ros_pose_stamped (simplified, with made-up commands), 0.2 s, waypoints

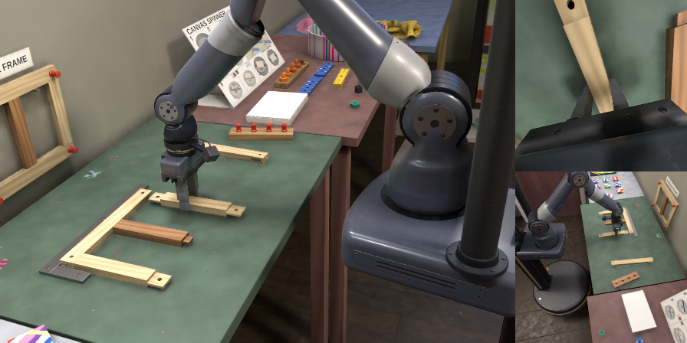R 531 119 17, 0 -1 -100, -15 99 -1, 30. Base. Camera -142 884 615, 48 -74 -47, -85 -52 -5
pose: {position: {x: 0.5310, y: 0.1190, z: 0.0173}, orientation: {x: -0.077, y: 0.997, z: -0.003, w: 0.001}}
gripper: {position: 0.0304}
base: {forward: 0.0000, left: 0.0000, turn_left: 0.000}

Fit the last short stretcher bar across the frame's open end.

pose: {position: {x: 0.5464, y: 0.1196, z: 0.0142}, orientation: {x: -0.077, y: 0.997, z: -0.003, w: 0.001}}
gripper: {position: 0.0000}
base: {forward: -0.0002, left: -0.0002, turn_left: 0.000}
